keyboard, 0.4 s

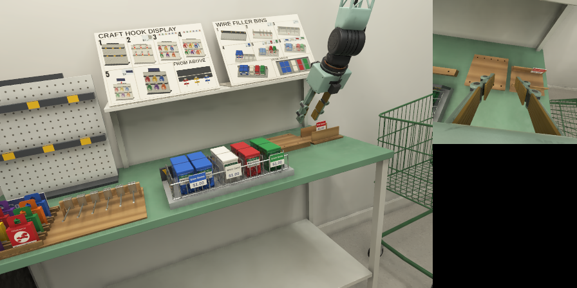R 358 285 1090, -19 82 54, 95 1 32, 63. Base. Camera 425, -4 32 95, 99 12 0

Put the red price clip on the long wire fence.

> d81 f9 w71
